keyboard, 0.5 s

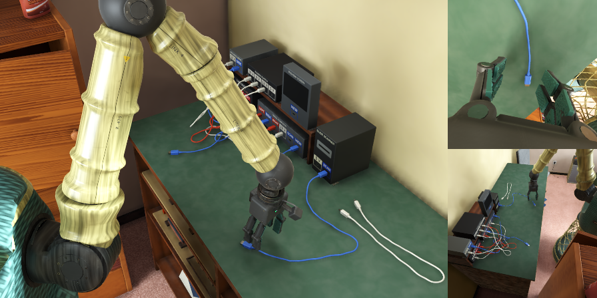R 72 975 881, -9 99 10, -72 1 -70, 66. Base. Camera 1862, -2 62 78, 100 3 0

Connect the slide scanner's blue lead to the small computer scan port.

> a4 f5 s3 q2
